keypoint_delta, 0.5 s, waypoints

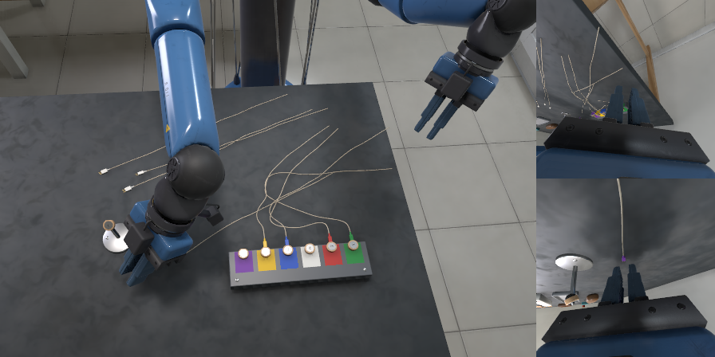R -184 654 179, -50 77 -41, 63 0 -77, 14. L 314 576 425, -27 91 -33, 77 1 -63, 14. Camera 691, 4 88 48, 100 -5 0

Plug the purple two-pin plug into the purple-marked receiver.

R498516496499501504498501503 L500500500
